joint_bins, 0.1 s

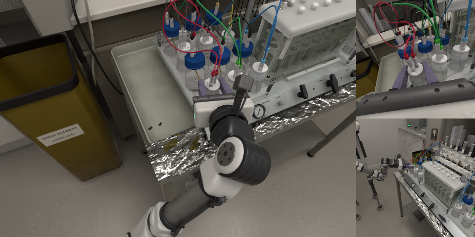R joints -86 44 46 123 12 -91 -36, 589 497 908, 30 92 -26, 95 -31 0, 37. Torso joints 456. Camera 378 208 1283, 22 52 -83, 91 -41 -1

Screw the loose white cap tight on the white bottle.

128 128 128 128 128 129 128 65 128
